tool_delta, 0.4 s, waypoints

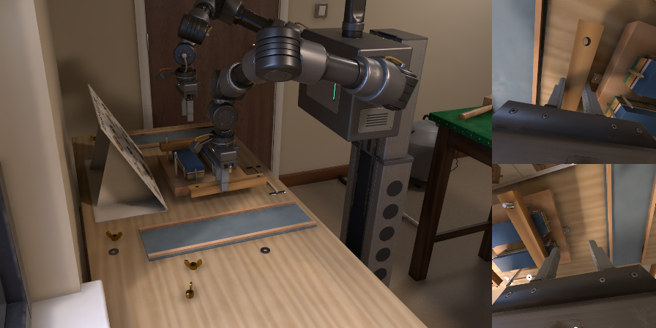R -189 511 1496, 0 100 0, -37 0 93, 56. L -57 604 1170, -1 100 0, -39 0 92, 31. Base. Camera 661, 1 42 91, 100 -2 0

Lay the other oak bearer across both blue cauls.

R500500500 L507543427500500501469
